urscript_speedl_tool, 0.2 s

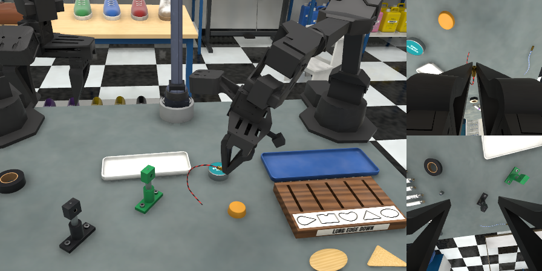R -237 280 527, 0 100 -1, 100 0 3, 66. L 57 361 465, -32 95 1, -30 -10 -95, 5. Camera 514, 3 54 84, 100 -5 0

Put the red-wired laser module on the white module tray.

speedl(in_tool([0.000, 0.000, 0.000, 0.00, 0.00, 0.00]), a=5) # right
rq_move(0) # right
speedl(in_tool([-0.234, -0.106, -0.085, -0.10, 0.18, -0.57]), a=5) # left
rq_move(255) # left
